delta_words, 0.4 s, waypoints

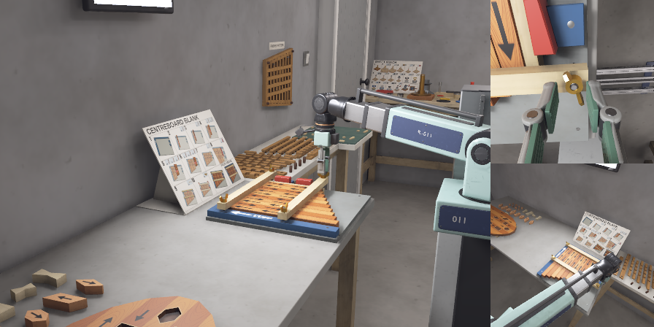R 271 486 1770, 0 100 -1, 45 1 89, 28. Base. Camera 1440, 0 26 97, 100 0 0

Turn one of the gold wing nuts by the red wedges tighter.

R down 16 away 1 ccw 1 B500500500
